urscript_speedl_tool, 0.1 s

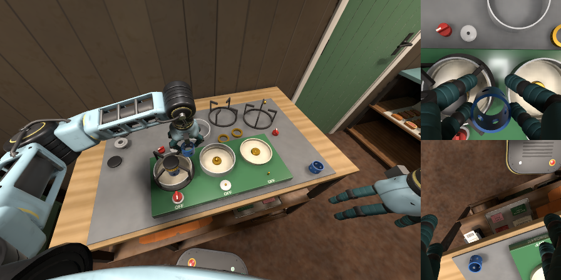R 373 389 105, 1 100 0, -99 1 11, 112, tips 19 -66 131, 19 66 131, -19 66 131, -19 -66 131. L -81 427 345, -6 97 25, 96 -1 27, 29, tips 19 22 131, 19 -22 131, -19 -27 132, -19 28 132. Base. Camera 612, 1 77 64, 100 -1 0

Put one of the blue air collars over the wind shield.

speedl(in_tool([-0.007, -0.022, 0.009, -0.03, 0.01, 0.00]), a=5) # right
rq_move(0) # right
set_thumb([0.000, 0.000, 0.000]) # right
set_index([0.000, 0.000, 0.000]) # right
set_middle([0.000, 0.000, 0.000]) # right
set_ring([0.000, 0.000, 0.000]) # right
speedl(in_tool([-0.002, 0.022, 0.000, 0.03, 0.00, 0.01]), a=5) # left
rq_move(189) # left
set_thumb([0.000, 0.000, 0.000]) # left
set_index([0.000, 0.000, 0.000]) # left
set_middle([0.000, 0.000, -0.010]) # left
set_ring([0.000, -0.010, -0.010]) # left
set_base([0.070, -0.202, 0.00])
